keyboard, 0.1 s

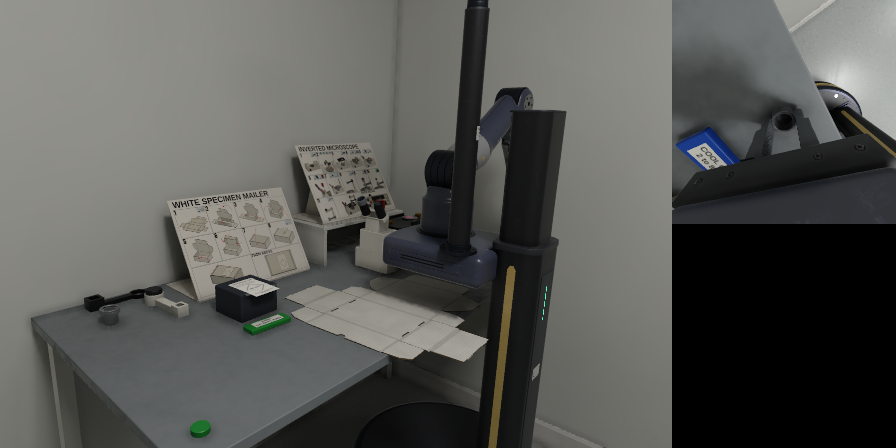R 641 487 1570, 0 100 0, 53 0 -85, 32. Base. Camera 1265, 0 22 97, 100 -2 0

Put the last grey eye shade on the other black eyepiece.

> r5 w1 x4
